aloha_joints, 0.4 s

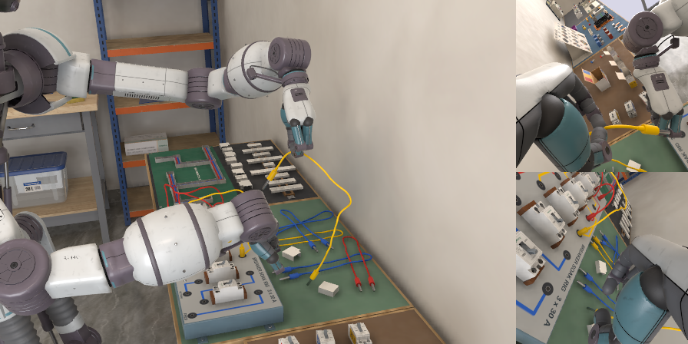R joints 60 31 -51 79 94 -70 -93, 748 -54 135, 37 25 -90, -43 90 7, 12, tips 24 36 133, 26 81 135, 8 55 93. L joints 80 31 -56 83 83 -76 -18, 779 56 368, 2 -3 -100, -47 88 -3, 0, tips 25 -49 133, 28 -63 134, 9 -56 78. Torso joints 568. Base. Camera 1005 -1167 843, -24 89 -38, 97 24 -4
[1.404, 0.541, -0.973, 1.441, 1.449, -1.319, -0.306, 0.00, 0.025, -0.049, 0.133, 0.028, -0.063, 0.134, 0.009, -0.056, 0.078, 1.039, 0.535, -0.896, 1.381, 1.644, -1.218, -1.621, 0.10, 0.024, 0.036, 0.133, 0.026, 0.081, 0.135, 0.008, 0.055, 0.093, 0.568, 0.000, 0.000, 0.000]

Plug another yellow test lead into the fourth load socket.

[1.425, 0.572, -0.950, 1.485, 1.475, -1.362, -0.282, 0.00, 0.028, -0.071, 0.120, 0.033, -0.044, 0.120, 0.009, -0.056, 0.079, 1.014, 0.442, -0.931, 1.356, 1.569, -1.153, -1.588, 0.10, 0.023, 0.036, 0.133, 0.025, 0.081, 0.135, 0.008, 0.055, 0.093, 0.568, 0.000, 0.000, 0.000]
